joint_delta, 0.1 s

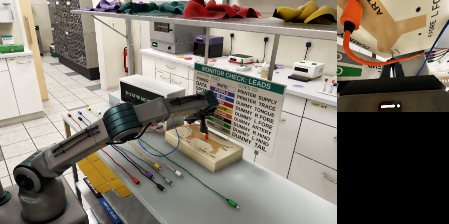R joints 51 53 62 67 -1 67 104, 696 -80 947, 28 67 -69, -92 38 0, 12. Torso joints 351. Base. Camera -20 -827 1437, 56 72 -40, 79 -61 1

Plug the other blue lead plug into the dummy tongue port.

R502503498506500494496488 B500500500
